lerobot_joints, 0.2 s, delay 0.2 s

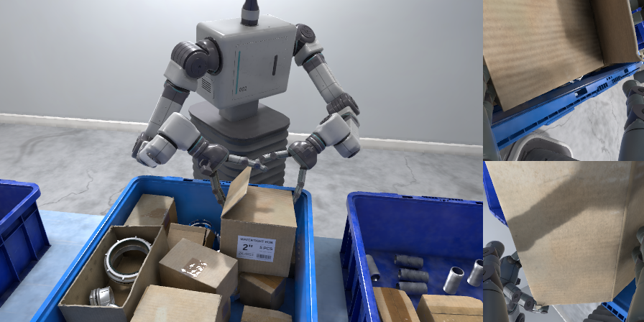R joints -2 29 33 118 -107 88 -53, 478 -357 280, 57 51 -64, -38 -53 -76, 126, tips 0 -75 146, 12 83 143, -12 83 143. L joints 55 4 -58 74 -94 62 -102, 480 -243 254, -15 -82 -55, -78 -24 58, 126, tips 0 75 146, 12 -82 143, -12 -82 143. Torso joints 253. Camera 1147 -884 855, -68 53 -50, 61 79 1
{"right_j1.pos": -1.9, "right_j2.pos": 28.7, "right_j3.pos": 32.8, "right_j4.pos": 117.6, "right_j5.pos": -106.7, "right_j6.pos": 87.7, "right_j7.pos": -52.5, "right_grip.pos": 100, "right_thumb_x.pos": 0.0, "right_thumb_y.pos": -75.0, "right_thumb_z.pos": 145.5, "right_index_x.pos": 11.5, "right_index_y.pos": 82.6, "right_index_z.pos": 142.7, "right_middle_x.pos": -11.5, "right_middle_y.pos": 82.6, "right_middle_z.pos": 142.6, "left_j1.pos": 55.3, "left_j2.pos": 4.2, "left_j3.pos": -57.8, "left_j4.pos": 73.6, "left_j5.pos": -94.0, "left_j6.pos": 62.0, "left_j7.pos": -101.9, "left_grip.pos": 100, "left_thumb_x.pos": 0.0, "left_thumb_y.pos": 75.0, "left_thumb_z.pos": 145.5, "left_index_x.pos": 11.5, "left_index_y.pos": -82.1, "left_index_z.pos": 142.9, "left_middle_x.pos": -11.5, "left_middle_y.pos": -81.5, "left_middle_z.pos": 143.1, "t1.pos": 253.3}

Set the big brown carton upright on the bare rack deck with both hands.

{"right_j1.pos": -3.5, "right_j2.pos": 28.1, "right_j3.pos": 31.1, "right_j4.pos": 116.4, "right_j5.pos": -103.3, "right_j6.pos": 82.7, "right_j7.pos": -53.6, "right_grip.pos": 99, "right_thumb_x.pos": 0.0, "right_thumb_y.pos": -74.9, "right_thumb_z.pos": 145.6, "right_index_x.pos": 11.5, "right_index_y.pos": 42.6, "right_index_z.pos": 153.3, "right_middle_x.pos": -11.5, "right_middle_y.pos": 42.6, "right_middle_z.pos": 153.2, "left_j1.pos": 54.7, "left_j2.pos": 1.9, "left_j3.pos": -58.5, "left_j4.pos": 70.4, "left_j5.pos": -89.1, "left_j6.pos": 62.4, "left_j7.pos": -107.5, "left_grip.pos": 98, "left_thumb_x.pos": 0.0, "left_thumb_y.pos": 75.2, "left_thumb_z.pos": 145.4, "left_index_x.pos": 11.5, "left_index_y.pos": -38.6, "left_index_z.pos": 153.1, "left_middle_x.pos": -11.5, "left_middle_y.pos": -42.1, "left_middle_z.pos": 153.3, "t1.pos": 260.0}
